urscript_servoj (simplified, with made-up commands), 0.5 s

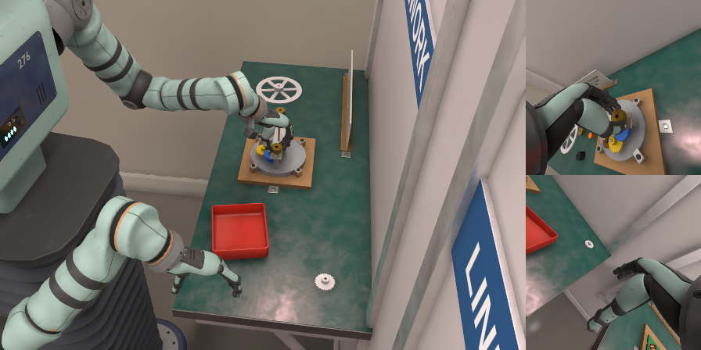R joints 17 14 -22 125 49 -118 58, 408 -114 163, 0 0 -100, 96 26 0, 81, tips 13 -10 103, 18 89 104, 3 90 105. L joints 9 25 -7 113 34 -114 91, 432 336 98, 0 0 -100, -76 -65 0, 19, tips 13 -24 104, 20 -56 105, 6 -56 105. Torso joints 334. Base. Camera 614 -592 928, -16 70 -70, 97 23 1
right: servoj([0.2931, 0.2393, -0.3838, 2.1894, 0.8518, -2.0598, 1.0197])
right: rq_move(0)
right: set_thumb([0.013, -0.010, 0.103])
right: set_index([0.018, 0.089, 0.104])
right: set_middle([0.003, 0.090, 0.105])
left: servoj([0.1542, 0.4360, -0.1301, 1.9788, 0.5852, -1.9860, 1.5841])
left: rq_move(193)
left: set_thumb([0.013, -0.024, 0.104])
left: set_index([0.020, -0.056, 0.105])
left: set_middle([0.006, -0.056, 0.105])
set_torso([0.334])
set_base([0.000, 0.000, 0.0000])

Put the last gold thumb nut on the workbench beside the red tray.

left: servoj([0.1574, 0.4120, -0.1241, 2.0708, 0.6451, -2.0687, 1.5391])
left: rq_move(240)
left: set_thumb([0.013, -0.033, 0.102])
left: set_index([0.019, -0.051, 0.104])
left: set_middle([0.005, -0.050, 0.103])
